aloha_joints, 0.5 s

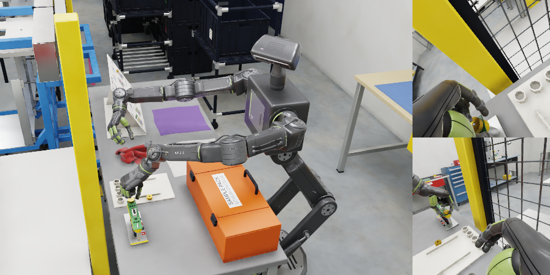R joints 76 17 -42 18 107 -84 -31, 637 -136 142, -39 64 -66, 79 60 12, 40, tips 15 19 125, 24 74 125, 7 74 125, -10 40 66, -22 39 59. L joints 102 29 -119 74 75 -46 59, 657 184 93, -1 -1 -100, -100 -3 1, 11, tips 8 -28 124, 22 -63 125, 6 -44 70, -10 -41 63, -22 -41 56. Torso joints 418. Base. Camera 758 1541 1257, -23 -80 -55, -97 25 3
[1.788, 0.513, -2.080, 1.296, 1.310, -0.811, 1.024, 0.11, 0.008, -0.028, 0.124, 0.022, -0.063, 0.125, 0.006, -0.044, 0.070, -0.010, -0.041, 0.063, -0.022, -0.041, 0.056, 1.329, 0.289, -0.732, 0.321, 1.866, -1.463, -0.543, 0.41, 0.015, 0.019, 0.125, 0.024, 0.074, 0.125, 0.007, 0.074, 0.125, -0.010, 0.040, 0.066, -0.022, 0.039, 0.059, 0.418, 0.000, 0.000, 0.000]

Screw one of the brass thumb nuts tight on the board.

[1.788, 0.513, -2.080, 1.295, 1.310, -0.811, 1.023, 0.18, 0.011, -0.024, 0.124, 0.019, -0.068, 0.126, 0.007, -0.044, 0.071, -0.010, -0.041, 0.063, -0.021, -0.041, 0.056, 1.329, 0.289, -0.732, 0.320, 1.866, -1.463, -0.543, 0.42, 0.015, 0.019, 0.125, 0.024, 0.074, 0.125, 0.007, 0.074, 0.126, -0.010, 0.040, 0.065, -0.021, 0.039, 0.059, 0.418, 0.000, 0.000, 0.000]
